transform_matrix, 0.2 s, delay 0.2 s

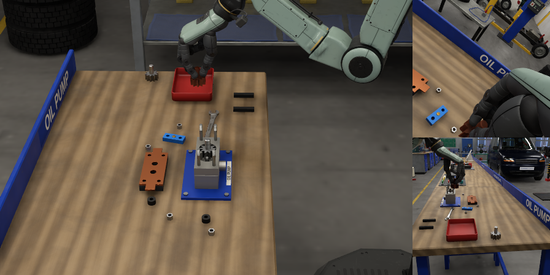R 588 -102 1002, 0 1 -100, 100 1 0, 2, tips 20 45 149, 31 66 150, 8 68 151, -13 52 68. Base. Camera 471 1494 1859, 5 -83 -56, -100 -5 -2
matrix: -0.012 1.000 -0.004 0.588 1.000 0.012 0.007 -0.102 0.007 -0.004 -1.000 1.002; gripper: 0.002; thumb: 0.020 0.045 0.149; index: 0.031 0.066 0.150; middle: 0.008 0.068 0.151; ring: -0.013 0.052 0.068
base: 0.000 0.000 0.000

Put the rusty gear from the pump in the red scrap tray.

matrix: -0.009 1.000 -0.002 0.603 1.000 0.009 0.001 -0.198 0.001 -0.002 -1.000 1.002; gripper: 0.000; thumb: 0.020 0.057 0.145; index: 0.029 0.061 0.148; middle: 0.008 0.060 0.147
